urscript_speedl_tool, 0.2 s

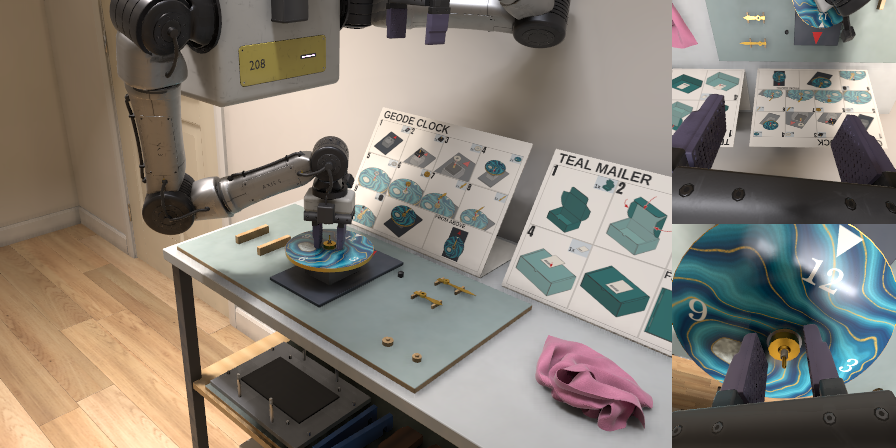R -10 571 1164, 0 100 0, 98 0 -17, 35. L 141 167 1170, -3 100 -5, -56 2 83, 94. Base. Camera 670, 0 42 91, 100 -1 0

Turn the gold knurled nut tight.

speedl(in_tool([0.003, 0.009, 0.000, -0.04, 0.00, -1.45]), a=5) # right
rq_move(160) # right
speedl(in_tool([0.000, 0.000, 0.000, 0.00, 0.00, 0.00]), a=5) # left
rq_move(0) # left
set_base([0.000, 0.000, 0.00])
